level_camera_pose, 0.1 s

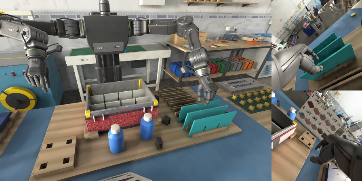R -354 276 461, 0 100 0, 27 0 -96, 14, tips 13 21 105, 13 57 105, 5 36 62, -8 34 56, -18 33 50. L 315 359 495, 1 100 -6, -36 6 93, 12, tips 13 -22 104, 13 -57 106, 5 -36 62, -8 -34 55, -18 -33 50. Base. Camera 482, 1 52 85, 100 -1 0
R411569365500600500527500404014t500500500i500500500m500500500r500500500l500500500 L579590374501600494464506593012t500500500i500500500m500500500r500500500l500500500 B500500500

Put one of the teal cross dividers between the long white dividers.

R411569365500600500527501404014 L579594374501600494464506593012t500499500i501500500
